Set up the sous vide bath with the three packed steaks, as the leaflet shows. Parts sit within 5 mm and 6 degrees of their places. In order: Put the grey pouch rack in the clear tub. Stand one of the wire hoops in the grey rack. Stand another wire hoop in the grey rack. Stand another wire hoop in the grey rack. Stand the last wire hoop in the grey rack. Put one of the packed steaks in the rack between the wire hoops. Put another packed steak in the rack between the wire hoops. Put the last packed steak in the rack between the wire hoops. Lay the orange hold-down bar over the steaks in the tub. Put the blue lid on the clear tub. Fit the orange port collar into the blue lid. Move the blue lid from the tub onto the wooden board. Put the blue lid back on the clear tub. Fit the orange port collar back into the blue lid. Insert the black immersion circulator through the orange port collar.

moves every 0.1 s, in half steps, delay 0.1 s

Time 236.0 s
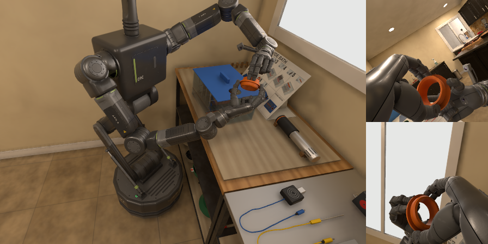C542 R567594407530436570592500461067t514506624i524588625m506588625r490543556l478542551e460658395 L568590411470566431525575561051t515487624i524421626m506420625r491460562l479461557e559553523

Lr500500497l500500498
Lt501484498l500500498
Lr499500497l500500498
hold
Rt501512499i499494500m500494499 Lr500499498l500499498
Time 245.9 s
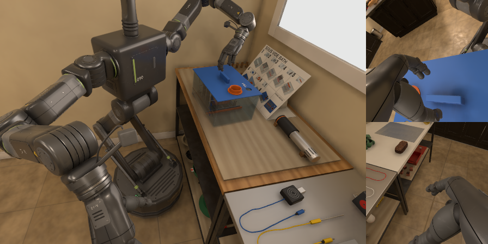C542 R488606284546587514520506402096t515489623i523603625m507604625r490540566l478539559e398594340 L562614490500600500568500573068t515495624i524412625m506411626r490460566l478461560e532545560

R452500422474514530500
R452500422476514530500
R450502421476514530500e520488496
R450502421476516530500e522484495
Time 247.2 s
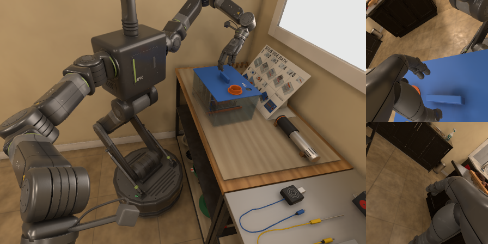C542 R465608248501597474503474403096t515489623i523603625m507604625r490540566l478539559e410590338 L562614490500600500568500573068t515495624i524412625m506411626r490460566l478461560e532545560

hold
hold
R503498501 L503500503
R503498503
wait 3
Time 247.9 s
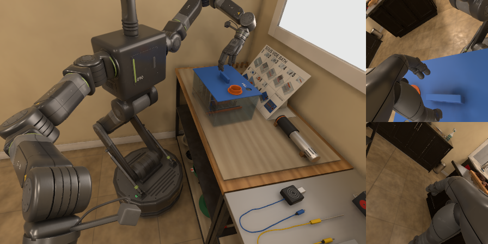C542 R466608248502597474503474403096t515489623i523603625m507604625r490540566l478539559e411590338 L562614491500600500568500573068t515495624i524412625m506411626r490460566l478461560e532545560

B500500501
B499498506
B498496512
B497493518
B496491524
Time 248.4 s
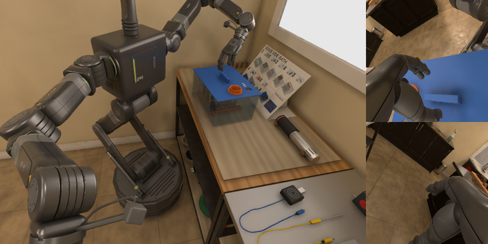C542 R469608248502597474505474404096t515489623i523603625m507604625r490540566l478539559e412590337 L562614492500600500567500574068t515495624i524412625m506411626r490460566l478461560e529545561

B495489531
B495487536
B494485541
B494483546
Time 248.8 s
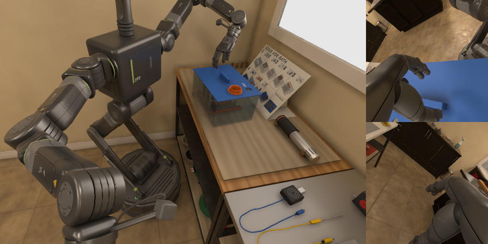C542 R484608248504597475513474404096t515489623i523603625m507604625r490540566l478539559e420590331 L554614500500600500560500580068t515495624i524412625m506411626r490460566l478461560e516545565

B493482552
B492480557
B491478562
B491476565
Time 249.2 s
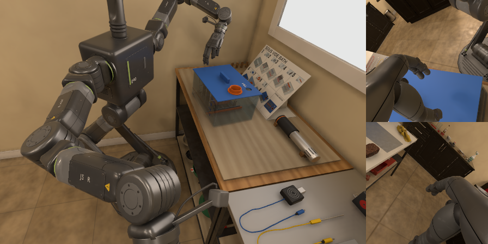C542 R511608252508597476528474408096t515489623i523603625m507604625r490540566l478539559e434590324 L541614511500600500547500588068t515495624i524412625m506411626r490460566l478461560e493545570

B491475568
B490474572
B490473576
B490472578
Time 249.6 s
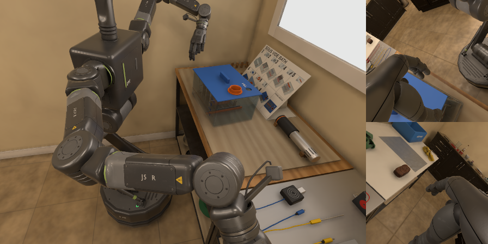C542 R545608263513597478547474416096t515489623i523603625m507604625r490540566l478539559e454590317 L519614523500600500527500596068t515495624i524412625m506411626r490460566l478461560e460545570

B489471580
B489470581
B489469584
B489470584
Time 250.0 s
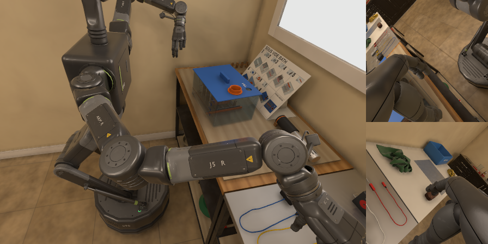C542 R580607285518597482566474429096t515489623i523603625m507604625r490540566l478539559e479590315 L492614531500600500503500600068t515495624i524412625m506411626r490460566l478461560e424545562

B489470584
B489470583
B489470583
B490470582
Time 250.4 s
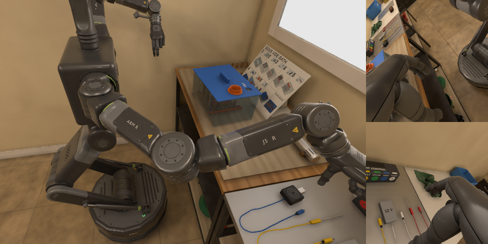C542 R611608316522597487582474449096t515489623i523603625m507604625r490540566l478539559e506590320 L463614531500600500477500597068t515495624i524412625m506411626r490460566l478461560e388545544

B490471580
B489471579
B489472577
B490474573
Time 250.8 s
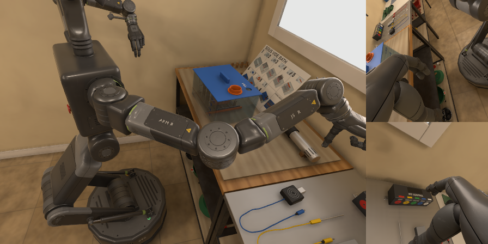C542 R632608353525597493592474471096t515489623i524603625m507604625r490540566l478539559e529590331 L435614525500600500454500589068t515495624i524412625m506411626r490460566l478461560e360545519

B491475570
B491476567
B492477563
B492479558
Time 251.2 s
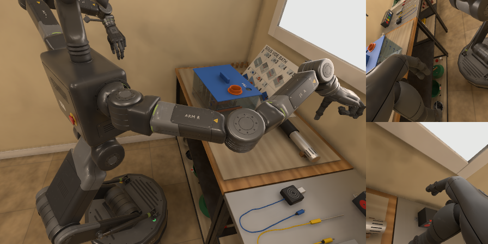C542 R642608389526597498596474491096t515489623i523603625m507604625r490540566l478539559e547590345 L413614514500600500436500577068t515495624i524412625m506411626r490460566l478461560e341545492

B492480554
B493483549
B494485543
B494486538
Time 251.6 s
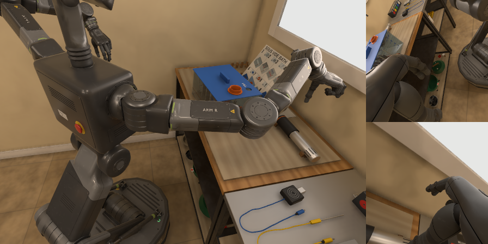C542 R645608417526597503596474508096t515489623i523603625m507604625r490540566l478539559e558590358 L398614502500600500424500565068t515495624i524412625m506411626r490460566l478461560e330545468

B495488532
B496491526
B497493520
B498495514
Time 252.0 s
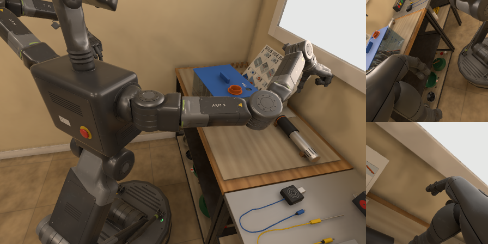C542 R644608434525597505595474517096t515489623i523603625m507604625r490540566l478539559e564590367 L390614493500600500418500557068t515495624i524412625m506411626r490460566l478461560e326545453

B499497508
hold
hold
hold
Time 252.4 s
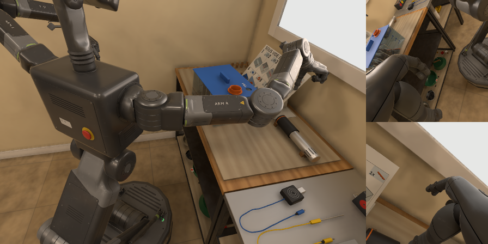C542 R644608439525597506595474520096t515489623i523603625m507604625r490540566l478539559e565590369 L388614491500600500416500554068t515495624i524412625m506411626r490460566l478461560e325545449

hold
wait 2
Rr500499503
Rt500499500i499502499m499501500r500498518l501497510
Ri498503499m498502500r498517545l500505533
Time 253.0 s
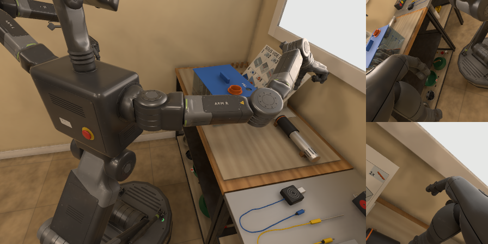C542 R644608439525597506595474520096t515489623i523603625m507604625r490540566l478539559e565590369 L388614491500600500416500554068t515495624i524412625m506411626r490460566l478461560e325545449

Rt500499500i498503499m498502500r496555552l496534547
Rr497560537l491563533
Rm499501500r500545511
Rr501520498l498531496
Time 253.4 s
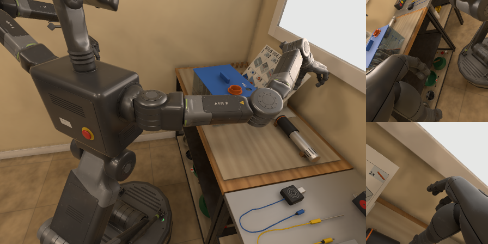C542 R644608439525597506595474520096t515488623i521605624m505606625r487583623l475569609e565590369 L388614491500600500416500554068t515495624i524412625m506411626r490460566l478461560e325545449

Rr500512498l501510496
R498504501t500504501i500496501m500496500r500499499l501499500
R500520500t500509501i500490501m500490500r500490500l500494503
R500544500t500512501i500488501m500488500l500493503
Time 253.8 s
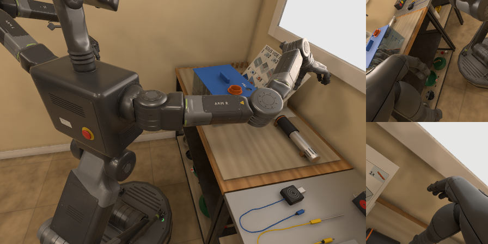C542 R644608439525597506595474520096t515489623i521605625m504606625r487604622l472600605e565590369 L388614491500600500416500554068t515495624i524412625m506411626r490460566l478461560e325545449

R502568499t500506500i500495500m500489500r500496500
R501588497t500505500i500496500m500495500r500497500
R501598497i500499500m500500499
R500604500t500508501i500495500m500499500
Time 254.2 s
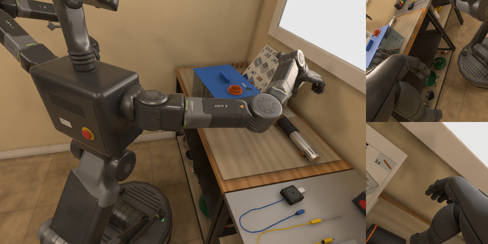C542 R644621439525597506595474520079t515499624i521594626m504592625r488594622l472593608e565595367 L388614491500600500416500554068t515495624i524412625m506411626r490460566l478461560e325545449

R500604500t500502500i500498500
R500602500t500505500i500498500m500498500e498526501
R500594500t500498500i500501500l500499501
R498582501
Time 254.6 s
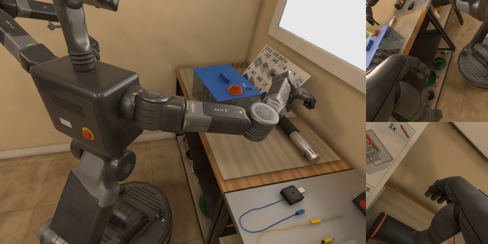C542 R644642439525597506595474520072t515504625i521591626m504592625r488592622l472593608e564602365 L388614491500600500416500554068t515495624i524412625m506411626r490460566l478461560e325545449

R497562499l500499500
R499538498l500501500
R499514498
Rl501500500
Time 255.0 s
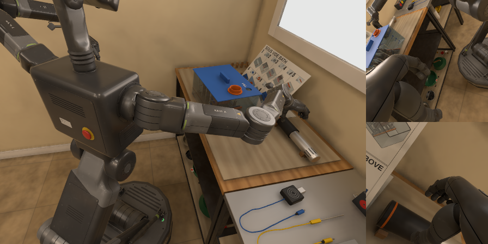C542 R644655439525597506595474520074t515502625i521591626m504591625r488592622l472592608e564606366 L388614491500600500416500554068t515495624i524412625m506411626r490460566l478461560e325545449

Rl501500500
hold
R500498500l499501500
Re499508503
Re494524500
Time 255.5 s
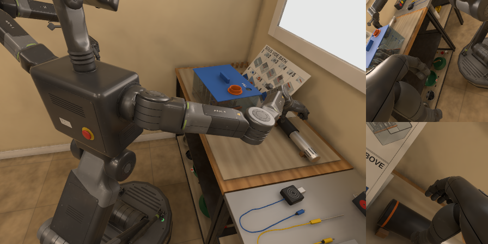C542 R644656439525597506595474520074t515502625i521591626m504591625r488592622l473593608e564606366 L388614491500600500416500554068t515495624i524412625m506411626r490460566l478461560e325545449

R498498501e493532503
Re491536504
Re490536506
Re489538509
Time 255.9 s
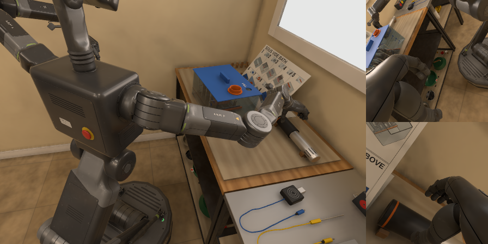C542 R644656439525597506595474520074t515502625i521591626m504591625r488592622l472594608e562612367 L388614491500600500416500554068t515495624i524412625m506411626r490460566l478461560e325545449

Re489536511
Re488536512
Re485536515
Re484536520
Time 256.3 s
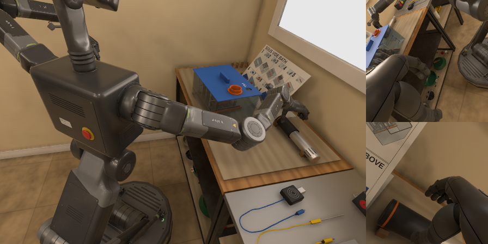C542 R644656439525597506595474520074t515502625i521591626m504591625r488592622l472594608e560619369 L388614491500600500416500554068t515495624i524412625m506411626r490460566l478461560e325545449

Re481538523
Re480538526
Re479534528
Re478532531
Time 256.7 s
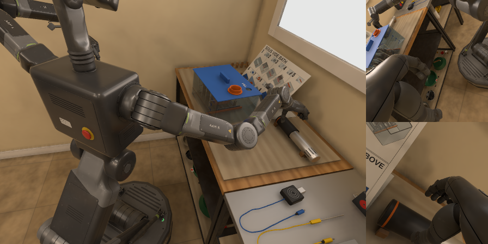C542 R644656439525597506595474520074t515502625i521591626m504591625r488592622l472594608e556626373 L388614491500600500416500554068t515495624i524412625m506411626r490460566l478461560e325545449

Re478530535
Re475530539
Re476526540
Re475522543
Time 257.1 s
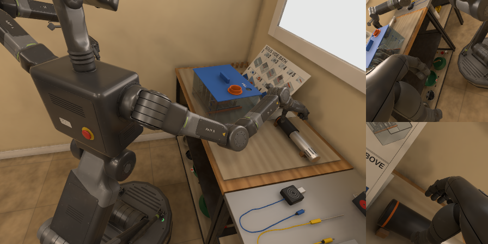C542 R644656439525597506595474520074t515502625i521591626m504591625r488592622l472594608e552633380 L388614491500600500416500554068t515495624i524412625m506411626r490460566l478461560e325545449

Re480514534
hold
hold
hold
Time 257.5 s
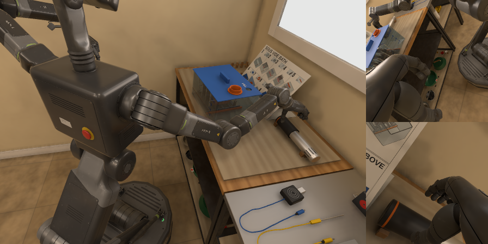C542 R644656439525597506595474520074t515502625i521591626m504591625r488592622l472594608e548636386 L388614491500600500416500554068t515495624i524412625m506411626r490460566l478461560e325545449

R500518500497500499500
R500538500
R500554500
R500554500
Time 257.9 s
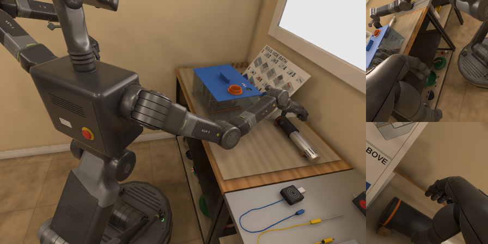C542 R644660439525597505594474520074t515502625i521591626m504591625r488592622l472594608e547637386 L388614491500600500416500554068t515495624i524412625m506411626r490460566l478461560e325545449

R500548500
R499542498
R499524498
R500508500
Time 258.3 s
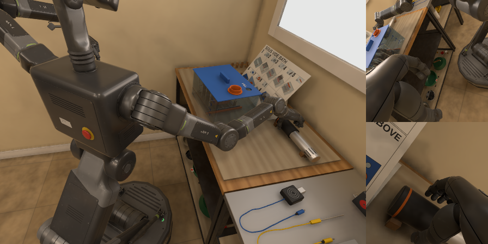C542 R645670439525597505594474520074t515502625i521591626m504591625r488592622l472594608e546639386 L388614491500600500416500554068t515495624i524412625m506411626r490460566l478461560e325545449

hold
hold
hold
Rt500503500i500496500m500495501r500496500l501496501
hold
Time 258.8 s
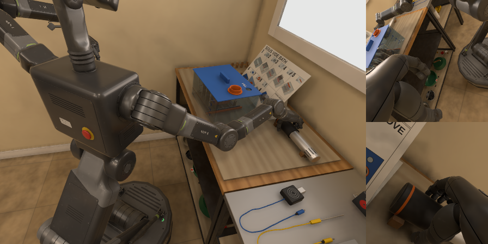C542 R645671439525597505594474520074t515502625i521591626m504591625r488592622l472593608e546639386 L388614491500600500416500554068t515495624i524412625m506411626r490460566l478461560e325545449

Ri500496500m500495500r500496500l500496501
Rt500503500i500496500m500495500r500496500l500493501
Ri500496500m500495500r500495500
Rt500503500i500496500m500495500l500495500
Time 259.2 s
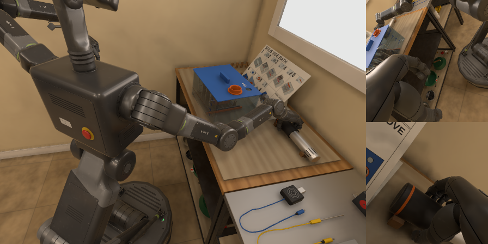C542 R645671439525597505594474520064t515506625i521586626m504584626r488586622l472586609e546639386 L388614491500600500416500554068t515495624i524412625m506411626r490460566l478461560e325545449

Rt500503500i500495500m500495500r500495500l500497500
Ri500495500m500495500r500495500l500497500
Rt500503500i500495500m500495500r500495500l500496500
Rt500503500i500495500m500500499r500495500l500496500
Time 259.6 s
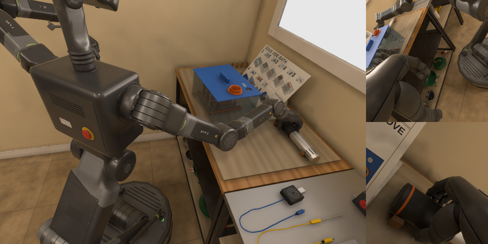C542 R645671439525597505594474520056t515509625i521580626m504579626r488580622l473581610e546639386 L388614491500600500416500554068t515495624i524412625m506411626r490460566l478461560e325545449

Rt500504500i500495500r500495500l500496500
R497498499t500499500i500498500r500500499l500496500
Rt501515499i500493499m500494500r500498499
Rt502531494i499485497m500490499r500496499l500499500
Rt503543487i499478494m500487497r500494499l500499500
Rt503542488l500498500
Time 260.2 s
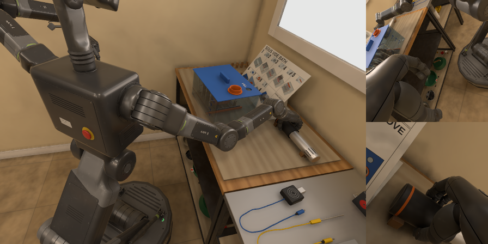C542 R645671439525597505594474521050t515512625i521577625m504577625r488578621l472577609e546639386 L388614491500600500416500554068t515495624i524412625m506411626r490460566l478461560e325545449

Rt503543487i500475494m500485497r500494499
hold
R499490498504502500500
R500476496512502502500m501485496
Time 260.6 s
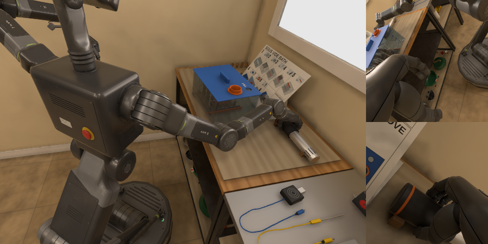C542 R645671439525597505594474521049t516513625i521576625m504576626r487578621l472577609e546639386 L388614491500600500416500554068t515495624i524412625m506411626r490460566l478461560e325545449

R502458490519502503500
R502440484528500504500
R502430478531500507500
R504428472534500508500
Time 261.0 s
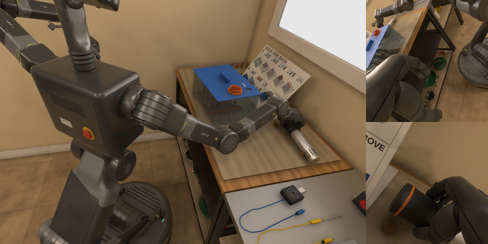C542 R645664438523596518595474517049t516512625i522576626m504576626r487577621l472576609e546640383 L388614492500600500416500554068t515495624i524412625m506411626r490460566l478461560e325545449

R505430470534502508500
R504438468533500506500
R505438465533500506500
R504440464531500507500
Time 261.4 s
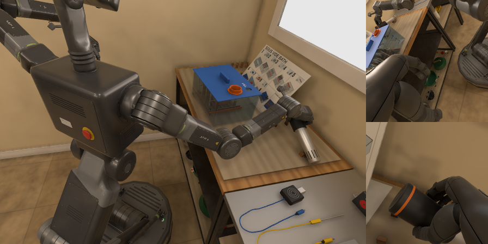C542 R646652433518590540596476511049t516512625i522576625m504576626r487577621l472576609e547640378 L388614491500600500416500554068t515495624i524412625m506411626r490460566l478461560e325545449

R506442458531500507500
R506444456533500506500
R507450454533500506500t501544486l501498500
R508452451531500507500
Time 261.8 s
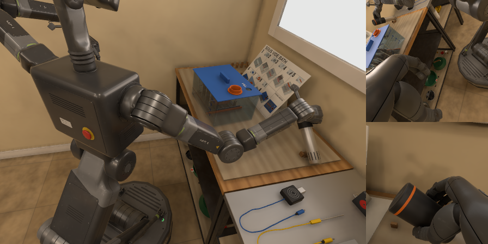C542 R647641426514579560598479506049t516512625i522576625m504576626r487577621l472576609e548639373 L388614491500600500416500554068t515495624i524412625m506411626r490460566l478461560e325545449

R509454449531502507500
R509456449533500506500
R508462447531500507500
R509464444531500507500
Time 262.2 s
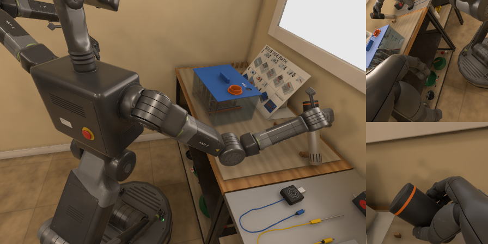C542 R650633416511564576598482501049t516512625i521576625m504576626r487577621l473576609e550639369 L388614491500600500416500554068t515495624i524412625m506411626r490460566l478461560e325545449

R508468442531500507500
R510472440531500507500
R511476439531500507500
R511480439531500507500
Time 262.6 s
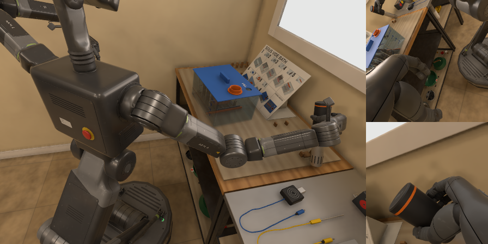C542 R652627405508546588599487498049t516512625i521575625m504576626r487577621l473576609e551637366 L388614491500600500416500554068t515495624i524412625m506411626r490460566l478461560e325545449

R511484439531500507500
R510486440531500507500
R510490440531500507500
R510494440531500507500
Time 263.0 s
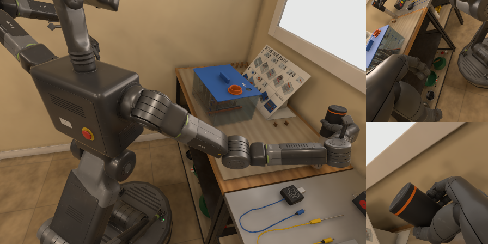C542 R654624393506525597600493496049t516512625i521575625m504576626r487577621l473576609e553634362 L388614491500600500416500554068t515495624i524412625m506411626r490460566l478461560e325545449

R509490449526500506500
R505482461519500505500
R496464484512500502500
R482446508
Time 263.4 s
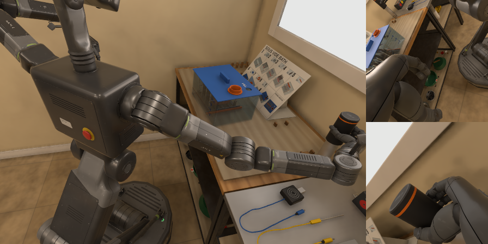C542 R656622384505509599600498495049t513512624i521575625m504576626r487578621l472577609e555630358 L388614491500600500416500554068t515495624i524412625m506411626r490460566l478461560e325545449

R460438534
R441434555500498500500
R427436569
R424438573500498500500
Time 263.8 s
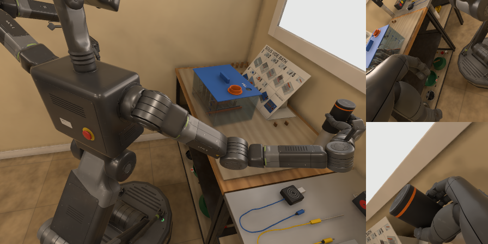C542 R648611391505508600600499495049t513512624i521575625m504576626r487578621l473577609e552636362 L388614491500600500416500554068t515495624i524412625m506411626r490460566l478461560e325546449

R422438574
R422440572499496498500
R422440572t506544487i499477494m500485495r501494500l500498500e475520545
R422442572502496499500
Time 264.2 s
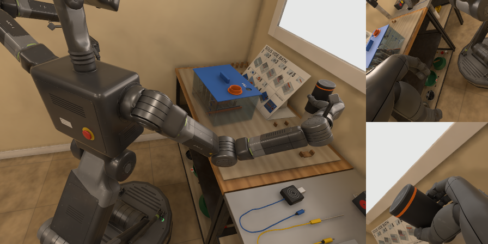C542 R633600406503508600600498497049t513512624i521575625m504576626r487578621l472577609e545644371 L388614491500600500416500554068t515495624i524412625m506411626r490460566l478461560e325545449

R420442572502496499500
R420444574499496498500
R420444574499496498500r501493499l500498500
R422444572500496500500
